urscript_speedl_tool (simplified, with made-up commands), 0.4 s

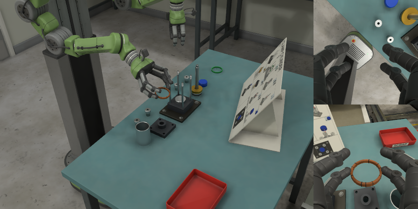R -15 711 1026, 66 45 -60, -69 3 -73, 47, tips 19 -32 146, 18 31 147, -18 34 147, -18 -34 147. L 57 719 1431, 0 100 0, 14 0 -99, 52, tips 18 34 146, 18 -34 147, -18 -34 146, -18 34 146. Base. Camera 935, -3 61 79, 100 5 0

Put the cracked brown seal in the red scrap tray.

right: speedl(in_tool([-0.014, 0.180, 0.077, -0.12, -0.26, 0.07]), a=5)
right: rq_move(159)
right: set_thumb([0.000, 0.000, 0.000])
right: set_index([0.000, 0.000, 0.000])
right: set_middle([0.000, -0.003, -0.003])
right: set_ring([0.000, 0.003, 0.000])
left: speedl(in_tool([0.000, 0.000, 0.000, 0.00, 0.00, 0.00]), a=5)
left: rq_move(148)
left: set_thumb([0.000, 0.000, 0.000])
left: set_index([0.000, 0.000, 0.000])
left: set_middle([0.000, 0.000, 0.000])
left: set_ring([0.000, 0.000, 0.000])
set_base([0.000, 0.000, 0.000])
